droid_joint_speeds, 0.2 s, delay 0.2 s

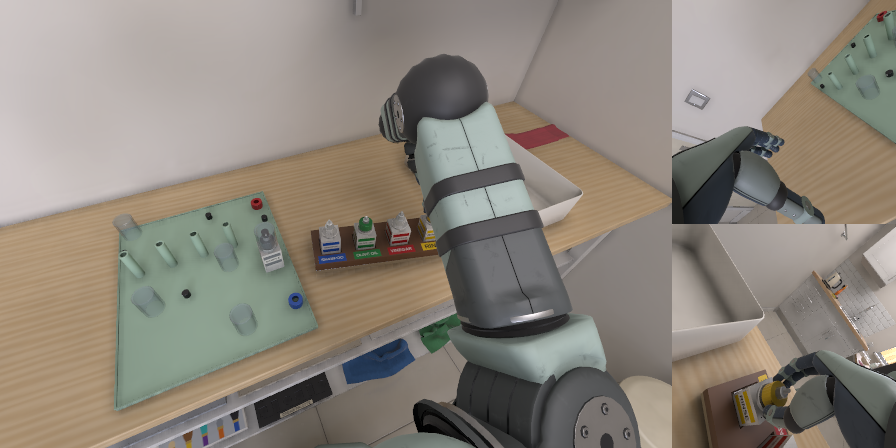R joints 125 15 -24 78 33 -76 118, 396 -481 98, 0 0 -100, -100 -5 0, 25, tips 10 19 104, 21 57 106, 5 58 105, -8 36 47. L joints 158 -8 -42 124 -39 -5 -15, 457 325 204, 0 0 -100, -100 0 0, 81, tips 13 10 103, 18 -89 104, 3 -89 105, -11 -90 102. Torso joints 667. Base. Head -33 48. Camera 120 -45 598, 56 -36 -75, -54 -84 0

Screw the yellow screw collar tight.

[0.22, -0.44, -0.16, 0.79, -0.37, 1.18, -0.88, 0.55, 0.009, 0.005, 0.000, -0.005, 0.009, 0.000, 0.000, 0.000, 0.000, 0.000, -0.007, 0.028, 0.00, 0.00, 0.00, 0.00, 0.00, 0.00, 0.01, 0.00, 0.000, 0.000, 0.000, 0.000, 0.000, 0.000, 0.000, 0.000, 0.000, 0.000, 0.000, 0.000, -0.001, 0.000, 0.000, 0.00, 0.00, 0.00]
